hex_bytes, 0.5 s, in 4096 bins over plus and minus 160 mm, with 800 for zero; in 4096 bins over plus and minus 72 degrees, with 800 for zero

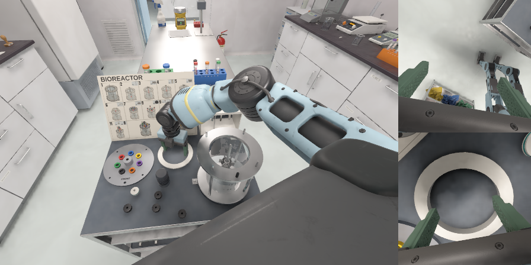R -105 586 433, 0 100 -1, 96 0 -29, 85. L -470 232 -56, 0 100 0, 90 0 45, 110. Base. Head -26 47. Camera 618, 0 74 68, 100 0 0

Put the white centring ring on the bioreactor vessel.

8007FE8B5800800800165800800800800800800000800800800800800
